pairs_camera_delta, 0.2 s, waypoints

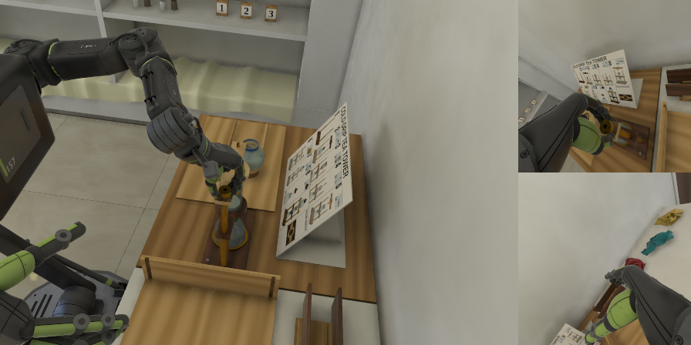R -180 114 439, 71 -18 69, 51 80 -32, 96, tips 15 -12 123, 21 106 124, 4 106 125, -13 107 122, -28 104 102. L -75 39 872, -7 73 68, -79 37 -48, 23, tips 15 -28 124, 24 -65 125, 6 -66 125, -10 -40 66, -22 -39 60. Base. Camera 1699, 7 -73 -68

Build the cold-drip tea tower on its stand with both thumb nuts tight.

R: position x=+0 y=-1 z=+1 rotation rx=-0.1 ry=+0.0 rz=-0.1 index index_x=+0 index_y=+0 index_z=+0 ring ring_x=+0 ring_y=+0 ring_z=+0 | L: position x=-2 y=+0 z=+1 rotation rx=+0.5 ry=-1.1 rz=-0.8 grip=-16 thumb thumb_x=+0 thumb_y=-4 thumb_z=+0 index index_x=+0 index_y=+5 index_z=+0 middle middle_x=+0 middle_y=-1 middle_z=+0 ring ring_x=+0 ring_y=+0 ring_z=+0 little little_x=+0 little_y=+0 little_z=+1 | base forward=+0 left=+0 turn_left=+0.0
